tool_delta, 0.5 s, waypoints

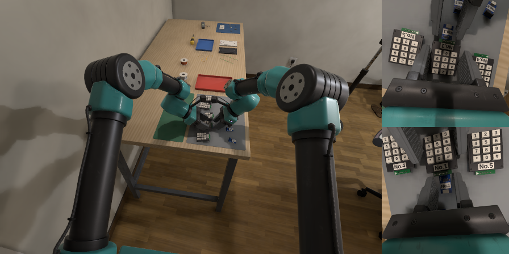R 128 673 641, -58 82 3, 4 -1 100, 30. L 65 666 642, 78 63 0, -2 2 -100, 50. Camera 1500, 0 74 68, 100 0 0

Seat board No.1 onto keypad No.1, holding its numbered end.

R506500461500503500540 L516500465500498500540
